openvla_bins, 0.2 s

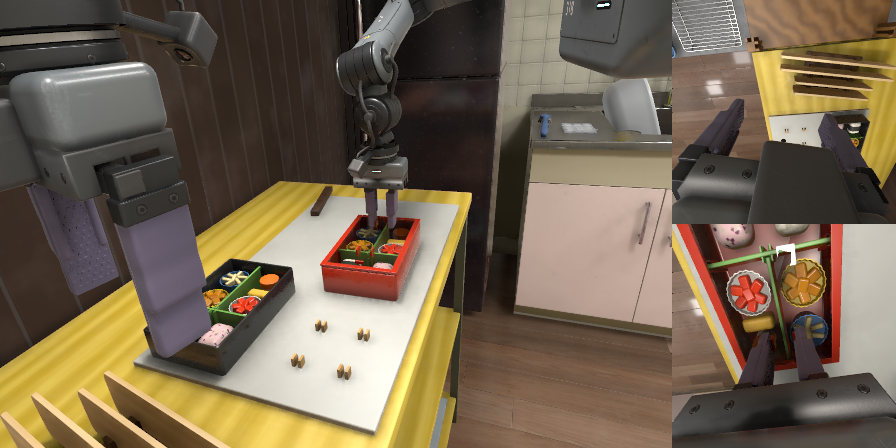R 92 -9 842, 8 91 41, -93 -7 35, 28. L -120 40 247, 8 91 41, -78 -20 59, 94. Base. Camera 1279, -8 -91 -41

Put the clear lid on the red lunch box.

128 129 128 128 128 128 116 128 128 128 128 128 128 255 128 128 128
